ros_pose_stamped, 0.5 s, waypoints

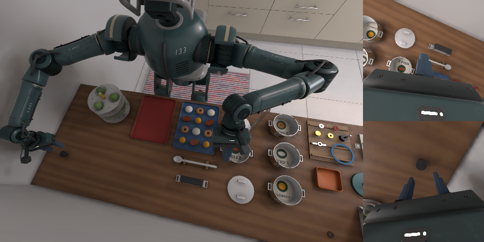R 540 -494 70, 2 0 -100, 50 -87 0, 48. L 449 291 242, 49 9 -87, 17 -99 0, 0. Base. Camera 571 194 833, -35 -14 -93, -22 97 -6
right_pose: {position: {x: 0.5398, y: -0.4944, z: 0.0702}, orientation: {x: -0.967, y: -0.256, z: -0.008, w: 0.000}}
right_gripper: {position: 0.0481}
left_pose: {position: {x: 0.4493, y: 0.2909, z: 0.2417}, orientation: {x: -0.962, y: -0.081, z: -0.259, w: 0.024}}
left_gripper: {position: 0.0000}
base: {forward: 0.0000, left: 0.0000, turn_left: 0.000}

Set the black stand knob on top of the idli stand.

right_pose: {position: {x: 0.5602, y: -0.4820, z: 0.0243}, orientation: {x: -0.967, y: -0.256, z: -0.007, w: 0.000}}
left_pose: {position: {x: 0.4496, y: 0.2910, z: 0.2415}, orientation: {x: -0.962, y: -0.081, z: -0.258, w: 0.024}}
left_gripper: {position: 0.0003}
base: {forward: -0.0001, left: 0.0001, turn_left: 0.000}
